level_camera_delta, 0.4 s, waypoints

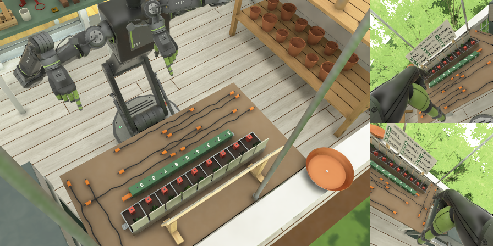R -391 973 716, 0 100 0, 55 0 -83, 72, tips 15 -12 123, 16 106 124, 6 44 75, -10 40 67, -21 39 59. L -60 981 898, 0 100 0, -55 0 83, 72, tips 15 12 123, 16 -106 124, 6 -44 75, -10 -40 66, -21 -39 59. Base. Camera 2206, 2 85 53, 100 -3 0

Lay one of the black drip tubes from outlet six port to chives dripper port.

R523538487494499509476t500518502i500481502m500500500r500500499l500500501 L545538507506500490476t500482502i500519502m500500500r500500500l499500501 B500500500
